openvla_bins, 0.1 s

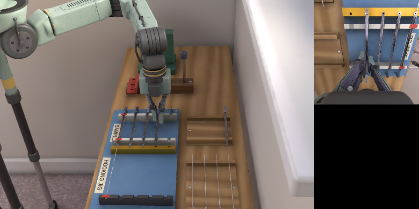R 3 33 1216, 6 81 59, -100 1 10, 4. Camera 785, -6 -81 -59

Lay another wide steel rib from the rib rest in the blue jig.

128 128 128 128 128 128 0
